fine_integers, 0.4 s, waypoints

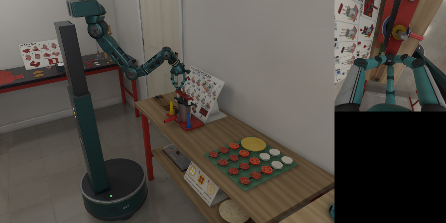R 476 -286 233, -1 1 -100, -98 21 1, 22, tips 0 -20 152, 17 10 152, -16 9 152. Base. Camera -345 -1714 906, 40 79 -46, 88 -48 -5
47568,-28576,23349,-19740,24426,144,2187,0,-1966,15236,1657,957,15216,-1638,946,15184,0,0,0

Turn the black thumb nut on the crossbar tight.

47705,-28584,23682,-20984,23372,56,2210,0,-1901,15211,1623,995,15231,-1627,997,15259,4,0,-2
